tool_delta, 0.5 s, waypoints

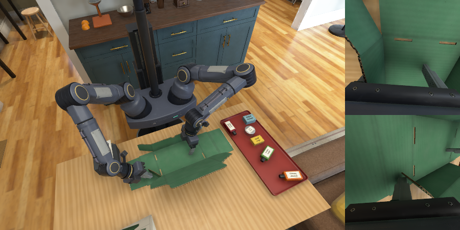R -167 877 320, 60 79 13, 73 -61 31, 0. L 23 887 485, -15 99 -8, 35 -3 -94, 91. Base. Camera 901, -5 78 62, 100 6 0

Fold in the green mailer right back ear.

R519564547530478491501 L502504506503500500497 B500500500
